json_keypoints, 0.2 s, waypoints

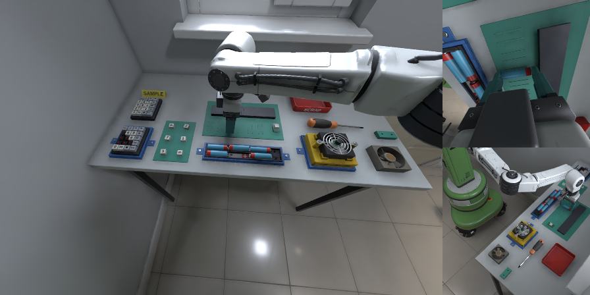R 858 251 28, 0 0 -100, 99 14 0, 64. Base. Camera 509 209 426, 51 11 -85, 21 -98 0
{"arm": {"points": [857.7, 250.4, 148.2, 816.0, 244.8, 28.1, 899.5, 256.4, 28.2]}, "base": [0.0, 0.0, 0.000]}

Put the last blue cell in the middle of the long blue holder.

{"arm": {"points": [854.2, 248.7, 162.7, 815.3, 245.5, 42.7, 893.2, 252.2, 42.7]}, "base": [-0.1, 0.0, 0.000]}
